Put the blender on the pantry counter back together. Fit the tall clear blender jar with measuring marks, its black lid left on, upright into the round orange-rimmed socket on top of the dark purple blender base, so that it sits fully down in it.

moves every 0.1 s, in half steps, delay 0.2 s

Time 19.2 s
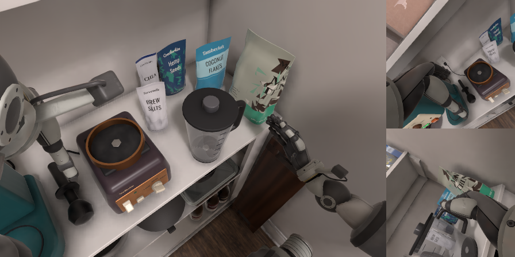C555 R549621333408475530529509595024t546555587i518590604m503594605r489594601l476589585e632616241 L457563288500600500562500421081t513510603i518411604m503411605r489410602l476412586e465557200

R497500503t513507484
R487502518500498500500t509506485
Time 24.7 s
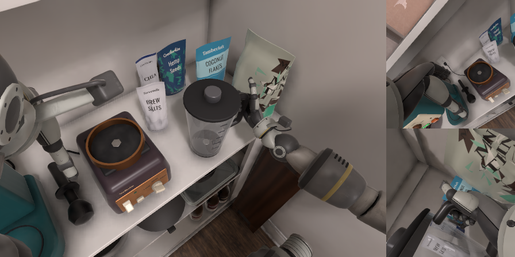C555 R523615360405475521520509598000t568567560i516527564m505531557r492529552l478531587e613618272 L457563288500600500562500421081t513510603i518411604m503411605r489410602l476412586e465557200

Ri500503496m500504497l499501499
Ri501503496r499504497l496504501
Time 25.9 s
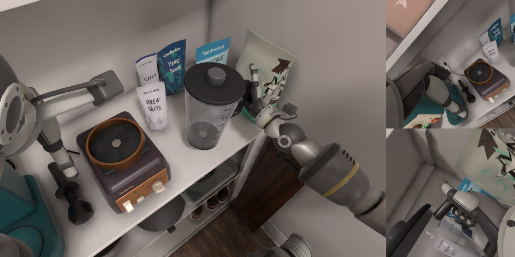C555 R520602359405475517516508598000t568567560i517532556m505533555r492530550l479529583e610618271 L457563288500600500562500421081t513510603i518411604m503411605r489410602l476412586e465557200

R476402492503488500500e485494531
R466406491500488500500e486490544
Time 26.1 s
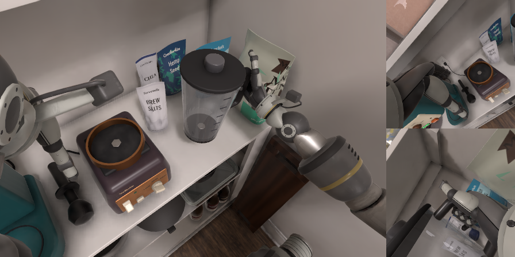C555 R518591358404475513511506599000t568567560i517532556m505533554r492531550l479529583e607617272 L457563288500600500562500421081t513510603i518411604m503411605r489410602l476412586e465557200

R449418488500486500500e478486549
R430438482501482501500e465482545
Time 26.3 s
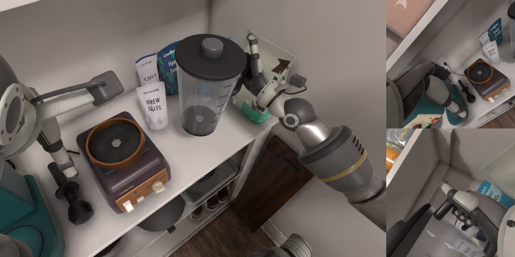C555 R514581357403475508507505600000t568567560i517532556m505533554r492530550l479529583e606616277 L457563288500600500562500421081t513510603i518411604m503411605r489410602l476412586e465557200

R416464476500480500500i501504498m500502499r499502499l500501500e458478540
R407482473499482501500r499503499l499501500e460476542
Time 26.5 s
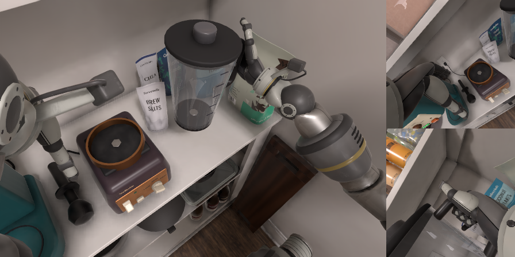C555 R507574355403475502501504600000t568567560i517532555m505533554r492530550l479529583e603614282 L457563288500600500562500421081t513510603i518411604m503411605r489410602l476412586e465557200

R404494473499482501500m500503498r499504499e460474539
R406500474497482500500i500503497m500503497l499502500e457470539
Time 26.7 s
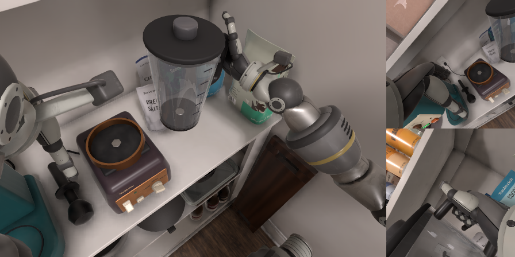C555 R497572352403475495494503600000t568567560i517534556m505534555r492531550l479530583e598612287 L457563288500600500562500421081t513510603i518411604m503411605r489410602l476412586e465557200

R406500474497482500500i500503496m500503496r500504497e454466539
R404502473499482501500i499502495m499502495r500503496e451460541
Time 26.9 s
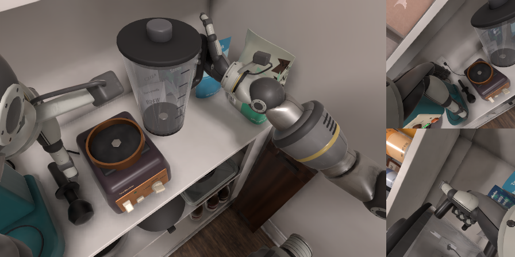C555 R486572349404475488487503599000t568567560i517535556m505535555r491532551l478531583e594609292 L457563288500600500562500421081t513510603i518411604m503411605r489410602l476412586e465557200

R407502473499482501500e450454540
R413500476497484500500e447450534
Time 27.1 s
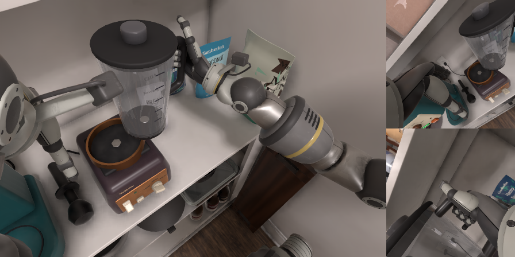C555 R476573346405475481480503598000t568567560i517535555m505535554r492533551l478532583e589604296 L457563288500600500562500421081t513510603i518411604m503411605r489410602l476412586e465557200

R428498480497486500500
R448498483497490500500
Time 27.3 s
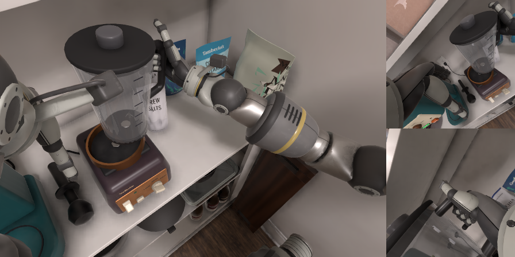C555 R466573344406475476474503597000t568567560i517535554m504535554r492532550l478532583e583599300 L457563288500600500562500421081t513510603i518411604m503411605r489410602l476412586e465557200

R468498489497494500500
R480498494497496500500
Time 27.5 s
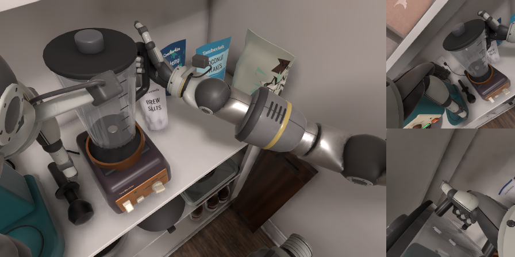C555 R460574342407475472470503595000t568567560i517535554m504535554r492532550l478532583e579595302 L457563288500600500562500421081t513510603i518411604m503411605r489410602l476412586e465557200

R492498497
hold
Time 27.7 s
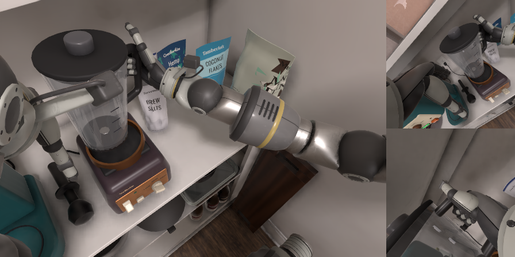C555 R458574341408475470469503595000t568567560i517535554m504535554r492532550l478532583e577593302 L457563288500600500562500421081t513510603i518411604m503411605r489410602l476412586e465557200

R500496500
hold
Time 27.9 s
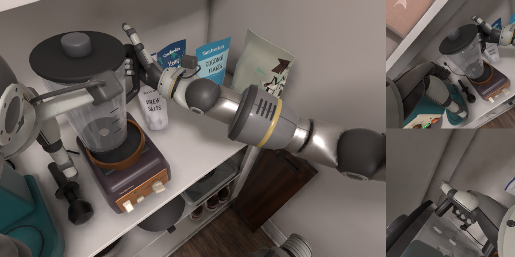C555 R457574341408475470468503595000t568567560i517535554m504535554r492532550l478532583e576593302 L457563288500600500562500421081t513510603i518411604m503411605r489410602l476412586e465557200

R500496500497500500500
R503500494503500497500
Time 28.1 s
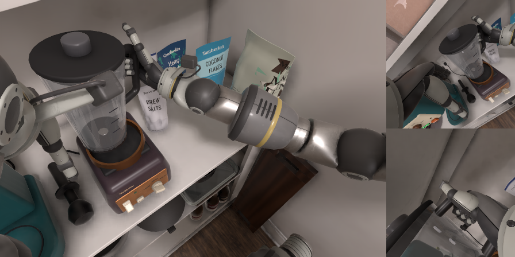C555 R457574341408476470469503595000t568567560i517535554m504535554r492532550l478532583e576593302 L457563288500600500562500421081t513510603i518411604m503411605r489410602l476412586e465557200

R504504487513500490500
R504510487516500488500
